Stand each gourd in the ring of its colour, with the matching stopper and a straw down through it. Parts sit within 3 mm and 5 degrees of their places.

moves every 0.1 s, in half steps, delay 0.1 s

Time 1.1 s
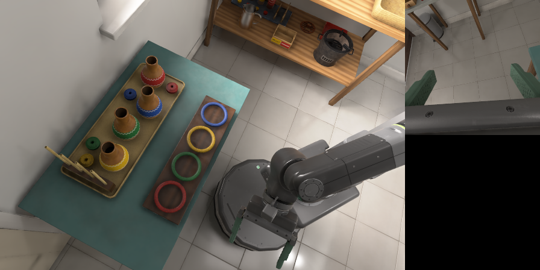C566 R549665244479563425415525545110e635574306

hold
B501502496
B504506484
B508511468
B512516454
B515521443
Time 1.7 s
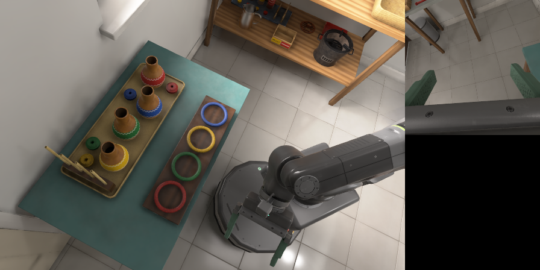C566 R543665247473563427419525553110e634574301

B517524435
B518525430
B518524430
B517523434
B515521441
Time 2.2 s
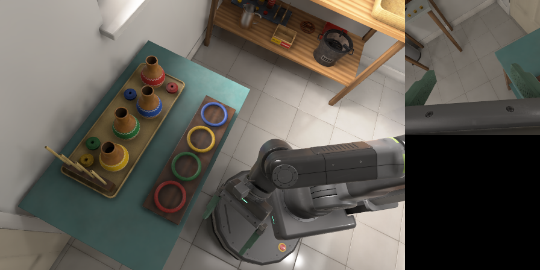C566 R525665258454563438436525573110e628574286

B513517452
B509512465
B505507480
hold
hold
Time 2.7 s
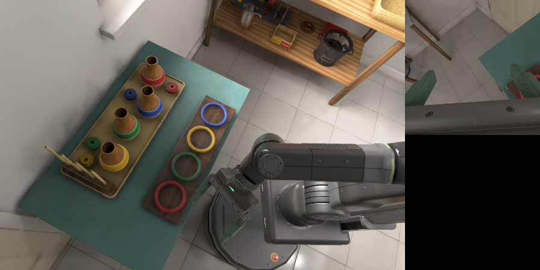C566 R519665262448563442443525578110e625573280

hold
hold
hold
hold
R499498506500502500500
R496498518501504502500
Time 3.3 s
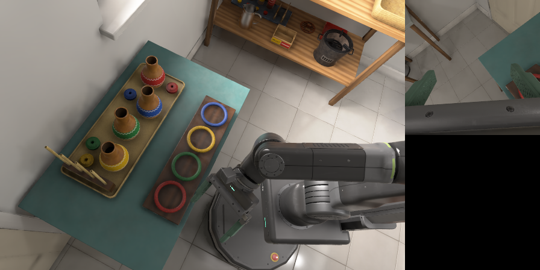C566 R519665263448563442444525579110e625574280

R494496529501506502500
R493494542502510503500
R491492556502512503500
R491490566503514505500
R493490576503518505500
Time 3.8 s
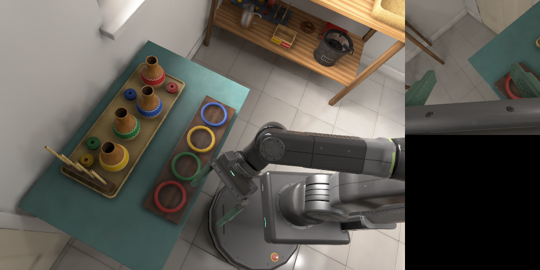C566 R517663276441563449451522584110e625574278

R497488586505520506500
R503486594506520505500
R508486600506522505500
R515486603506524505500
R521486605506524505500
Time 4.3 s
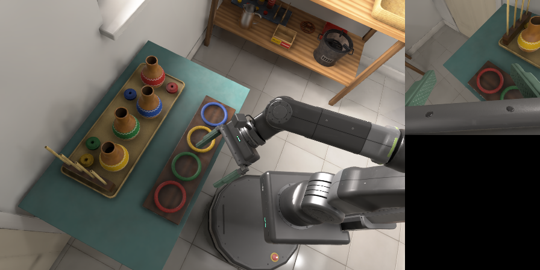C566 R519659302429561465468516593110e624574274

R529486605508524504500
R535486603510526503500
R543486597510526503500
R545486591508524504500
R548486584508522504500
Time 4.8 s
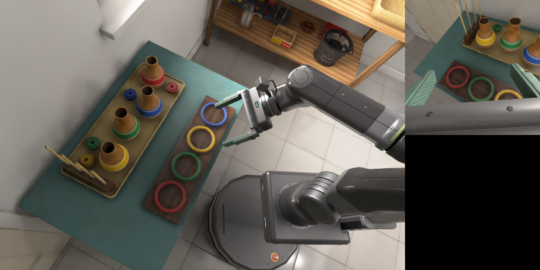C566 R530655329421560487489508599110e622574270

R548488577508520501500
R547488565507518500500
R543490553507516500500
R539492544506514501500
R530494535506512501500
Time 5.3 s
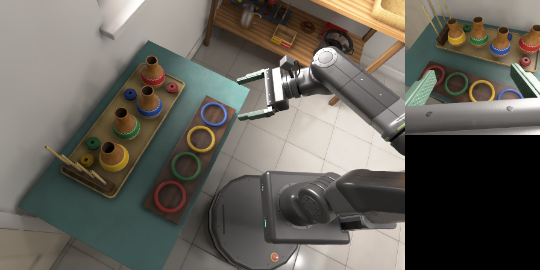C566 R542652346419559503505502600110e620574267

R522496524504508499500
R514498512502504499500
hold
hold
hold
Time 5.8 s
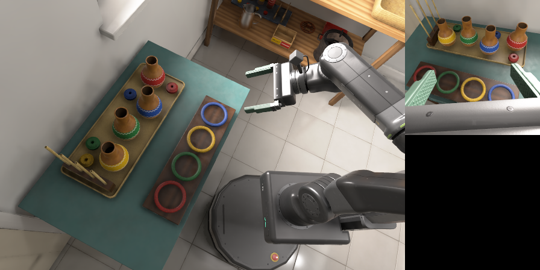C566 R546652350420559507509500600110e619574266

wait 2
R482510506500500500462
R463522514
R440534523500502500500
R425544529500506500500
R416550531500508497500
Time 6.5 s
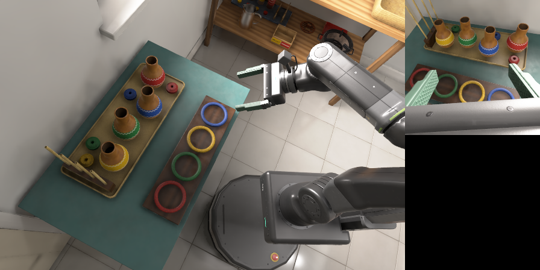C566 R536658354420559508510500600082e614573278

R415552532500508497500
R413552530500508497500
R413552530500508497500
R413552530500508497500
R413552530499510498500
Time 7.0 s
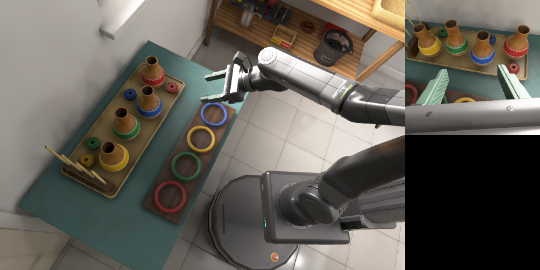C566 R510673364423562514518500598072e597575298

R413552530499510498500
R413552530500508497500
R415552529500508497500
R417552528500508497500
R429546524500506500500
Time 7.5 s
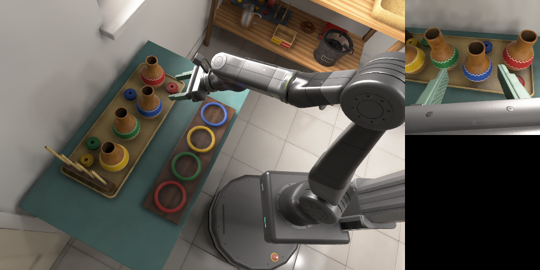C566 R489687371425564519525500597072e575584312

R442540519500504500500
R461530514
R475520506500502500500
R491508501
hold
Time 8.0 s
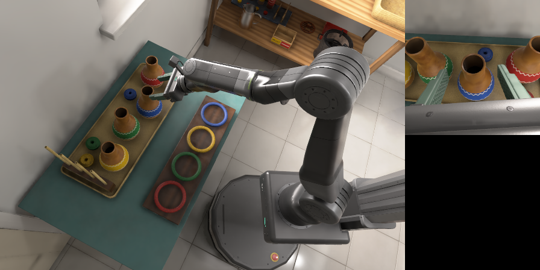C566 R476696376427565521527500596072e565590317

hold
hold
R502498499
hold
R503496498
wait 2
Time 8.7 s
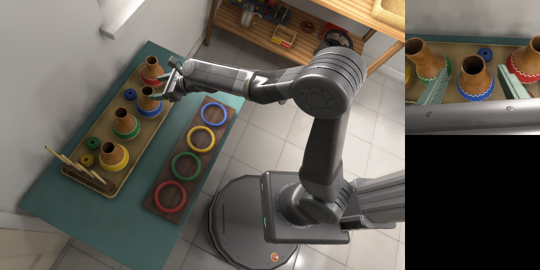C566 R476696376426565521527500596072e565590317

hold
R494510499
R486522500
R476536505
R470542507
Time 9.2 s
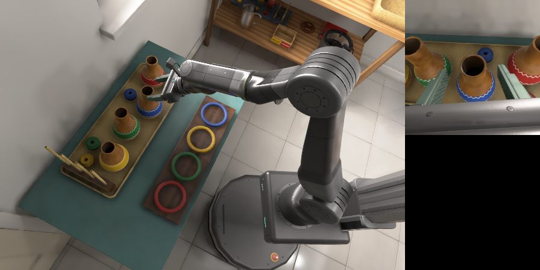C566 R472702377427565521527500596072e562593319

R472540505
R476534505
R484524502501500502500
R490516500
R497506500
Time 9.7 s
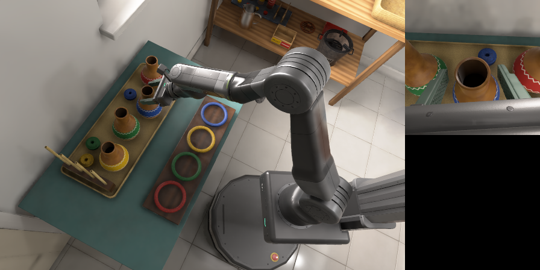C566 R467710378426564521528500596072e555599324

hold
hold
R502498499500500500460
R502498499500500500460
R502498496500500500460
hold
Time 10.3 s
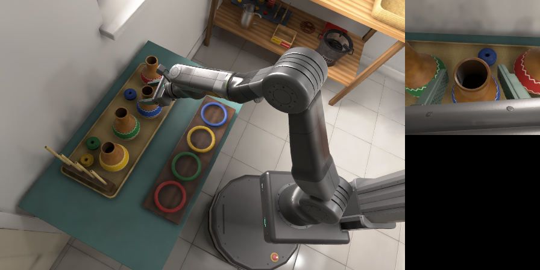C566 R467710378426564521528500596055e554600324

R502496499500500500460
R502498499500500500490
R502496499500500500490
R503486498500500500490
R506478498
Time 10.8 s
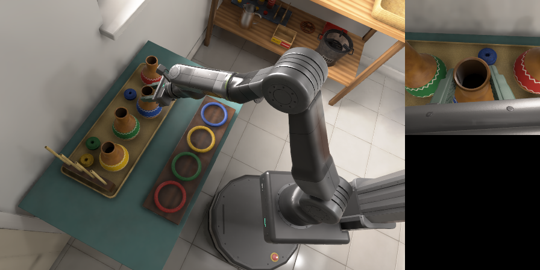C566 R467709378426564521528500596046e555599324

R520476498
R539476499501502502500
R564474501501504502500
R586474500500504500500
R596472500500506500500
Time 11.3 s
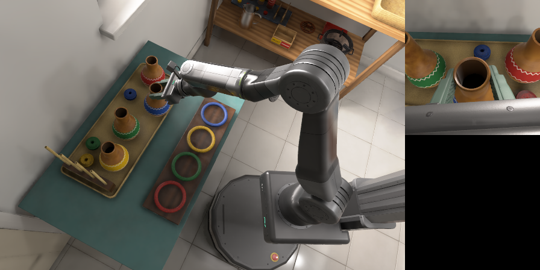C566 R480703378427564523530500596046e565592321

R599472500500508500500
R600474499500512500500
R603478500502514499500
R603488500502518499500
R604500497499522498500
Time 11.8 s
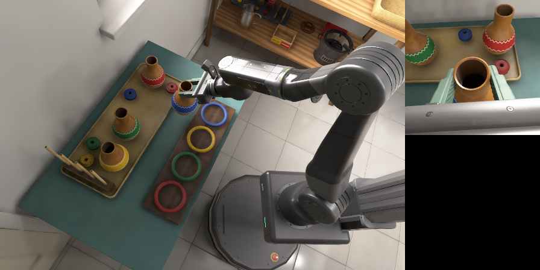C566 R508697378430564532541500591046e582583316

R601508497499516498500
R598510496500510500500
R586510497500506500500
R569510497
R545512497500502500500
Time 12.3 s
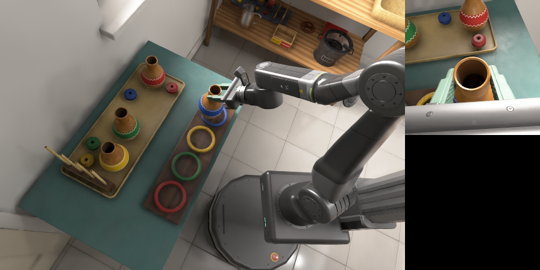C566 R532700378433564538550500587046e593580315

R525512497
R510508497
hold
hold
R500498497
R500500497
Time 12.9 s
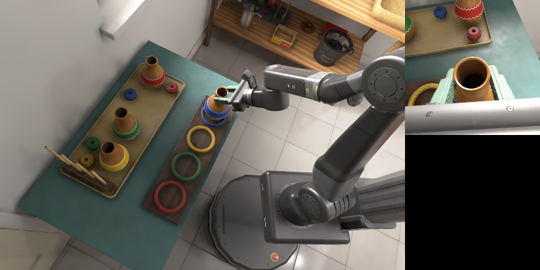C566 R536702378434564539550500586046e594580316

R500508497
R499516498
R499520498
R500518497
R500512497
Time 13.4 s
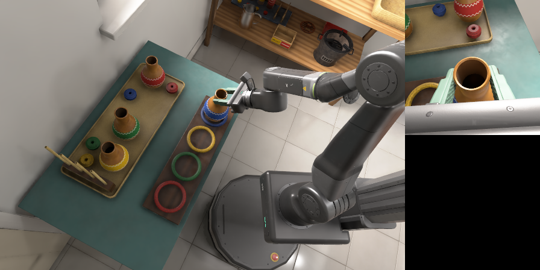C566 R535706378434564539550500586046e593582321

R500508497
hold
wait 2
R500498497500500500526
hold
hold
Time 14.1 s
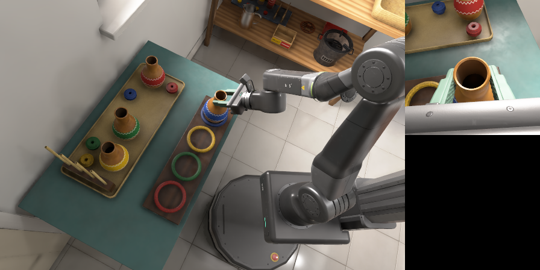C566 R535707378434564538550500586046e592582322

hold
hold
R502500499
R492496503
R480490510
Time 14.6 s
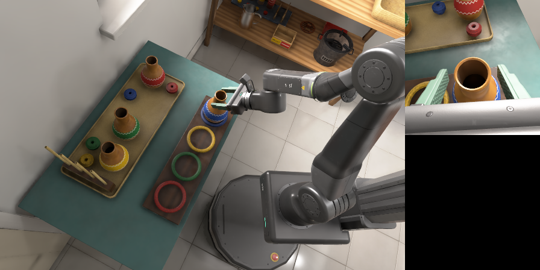C566 R535707378434564538550500586072e592582322

R468484518
R462480522501498502500
R449474532501496502500
R430470540501494502500
R416470548502492503500
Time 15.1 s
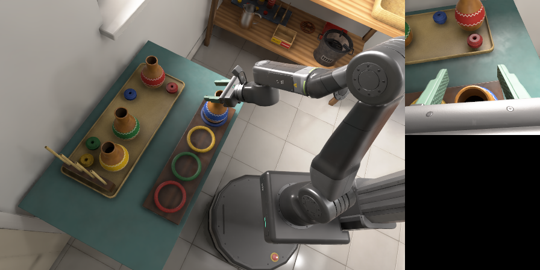C566 R524702385432564537548500588072e587583321

R410474553502490503500
R409480551502490503500
R407484549502492503500
R407490549501492502500
R407494549501492502500
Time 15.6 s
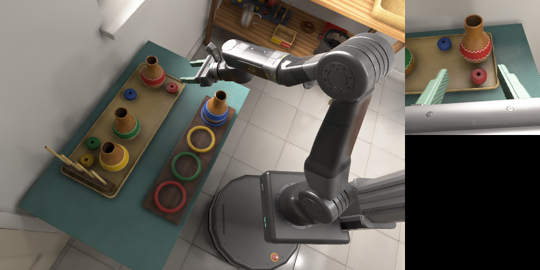C566 R499696400428561532540500591072e574591328

R413500547501494502500
R426504541501496502500
R444506528
R464508518
R481508508
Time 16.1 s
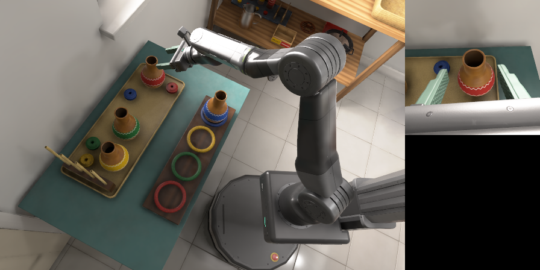C566 R479698411426561529536500593072e563601335

R494502502
hold
hold
R503498498500498500500
hold
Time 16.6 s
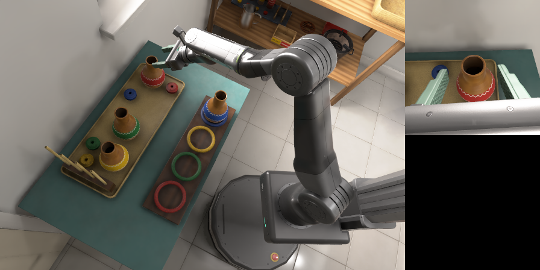C566 R477699412426561528536500593072e562602336

hold
R494510502
R484524504
R476536507
R471540511
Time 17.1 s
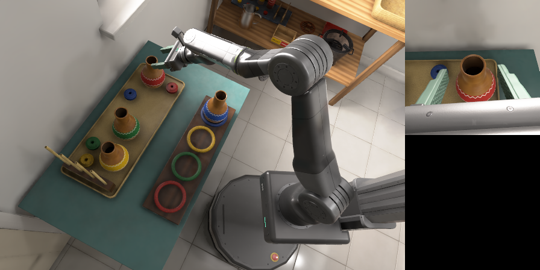C566 R475703413426561528536500593072e559606338

R473540510
R477534506
R485524503
R490514503
R496506501
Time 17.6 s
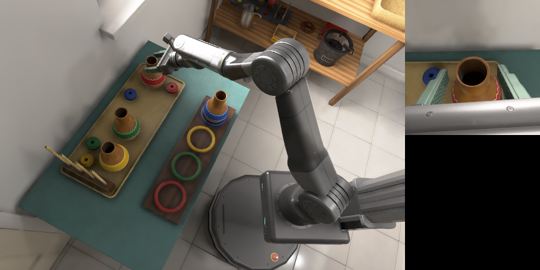C566 R468712415426561528536500593072e553613342

hold
hold
hold
R502496499500500500460
R502496499500500500460
R502498499500500500460
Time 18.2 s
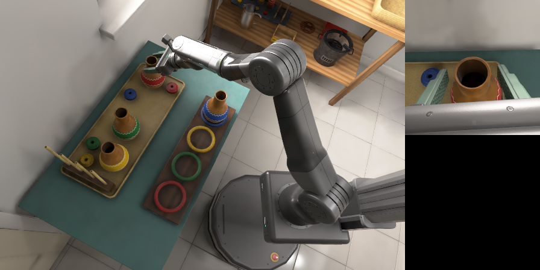C566 R468713415426561528536500593071e553614342

R503498498500500500460
R503498498500500500490
R502498499500500500490
R502496499500500500490
R502488496
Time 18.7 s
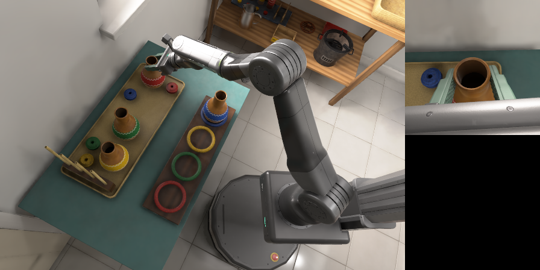C566 R468713416426561528536500593047e553614342

R503478493
R504474478
R504478458501498502500
R506480429501494502500
R508478408500492500500
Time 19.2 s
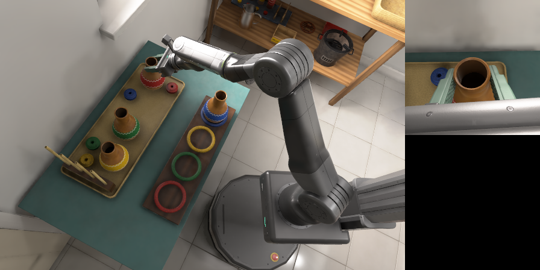C566 R468708407425561527534500594047e555607337

R510476394500492500500
R511478391500490500500
R513482392500488500500
R516484392500486500500
R518484391500486500500
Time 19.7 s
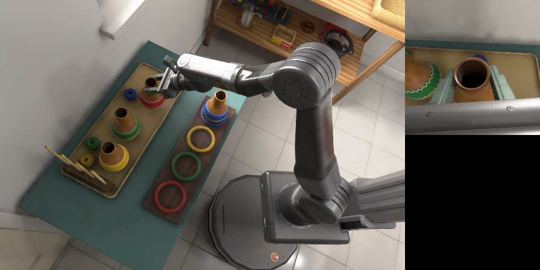C566 R471703378423561520525499597047e560595323

R518484391499486498500
R518484391499484498500
R522488390498482501500
R526490393498480501500
R528490391500480500500
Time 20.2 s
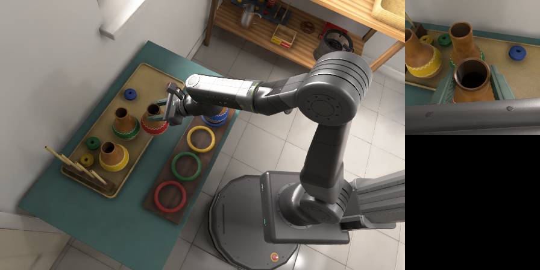C566 R476700348421561508510500599047e567587311

R530494390500480500500
R532496391500478500500
R535498394500478500500
R535502394500478500500
R535506394498478501500
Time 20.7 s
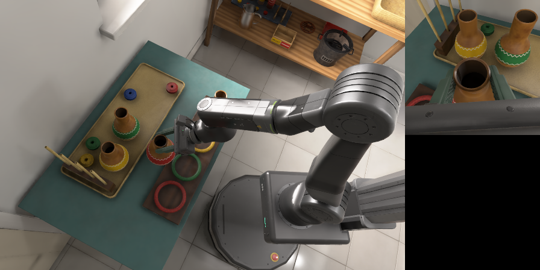C566 R485699319421561493491499600047e574582301

R536506396498480501500
R532508401500482500500
R527510407500486500500
R521512423499490498500
R514512443499492498500
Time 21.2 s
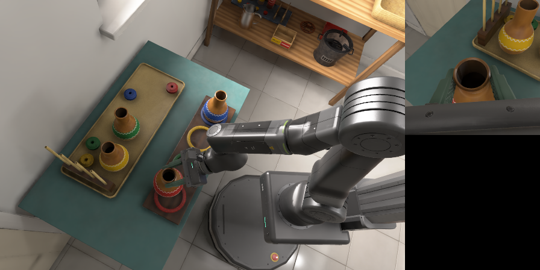C566 R492702293423561482477500597047e575580294

R509514464
R505514479
R503508490
hold
hold
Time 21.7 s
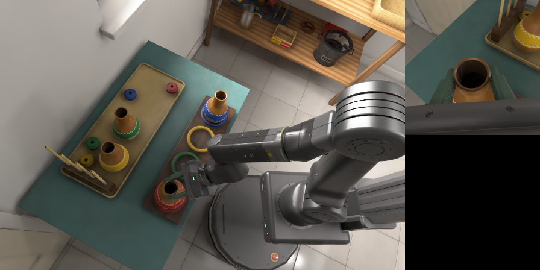C566 R493705288424561480475500597047e573581294

R500508500
R500516500
R500518500
R502516499
R502512499
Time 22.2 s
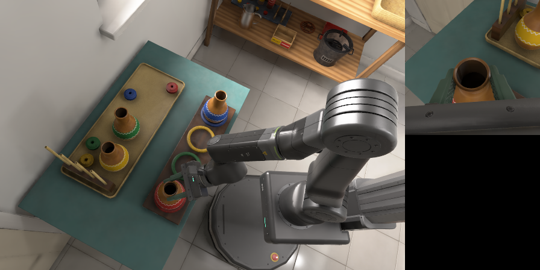C566 R493709288424561480475500597047e568583296

R502508499
R502504499
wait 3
R502498499500500500525
hold
hold
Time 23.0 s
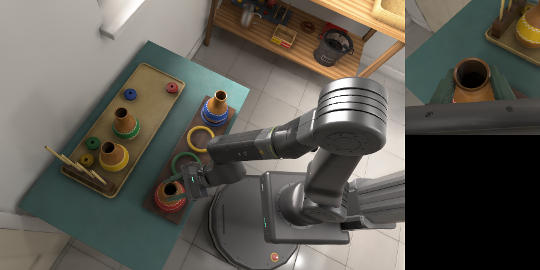C566 R493710288424561480475500597047e567584297

hold
hold
hold
R493494497
R479486495
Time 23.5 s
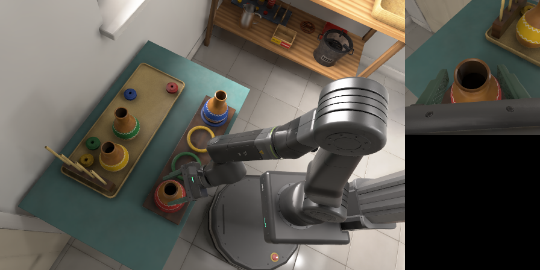C566 R492709288424561480475500597072e567584296

R463478500501502502500
R445468512500504503500
R433464533498506501500
R429462556500510500500
R431462572501512502500
